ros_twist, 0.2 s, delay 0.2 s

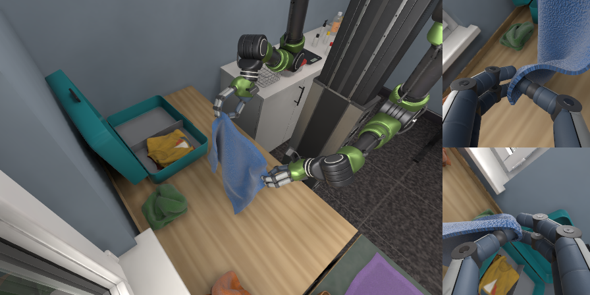R 453 -123 437, 88 11 -46, 46 -46 76, 0, tips 0 -5 141, 12 9 145, -12 6 144. L 400 78 263, 66 -52 -55, -75 -52 -41, 0, tips 0 5 141, 12 -8 144, -12 -6 144. Base. Camera 803 308 942, -41 -49 -77, -79 61 3

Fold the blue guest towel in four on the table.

right_twist: {linear: {x: -0.059, y: -0.032, z: -0.072}, angular: {x: -0.05, y: 0.17, z: 0.03}}
right_gripper: {position: 0.000}
right_thumb: {thumb_x: 0.000, thumb_y: 0.000, thumb_z: 0.000}
right_index: {index_x: 0.000, index_y: 0.000, index_z: 0.000}
right_middle: {middle_x: 0.000, middle_y: -0.002, middle_z: -0.005}
left_twist: {linear: {x: -0.020, y: 0.069, z: 0.057}, angular: {x: 0.34, y: -0.04, z: 0.15}}
left_gripper: {position: 0.000}
left_thumb: {thumb_x: 0.000, thumb_y: 0.000, thumb_z: 0.000}
left_index: {index_x: 0.000, index_y: 0.000, index_z: 0.000}
left_middle: {middle_x: 0.000, middle_y: 0.000, middle_z: 0.000}
cmd_vel: {linear: {x: 0.000, y: 0.000}, angular: {z: 0.00}}
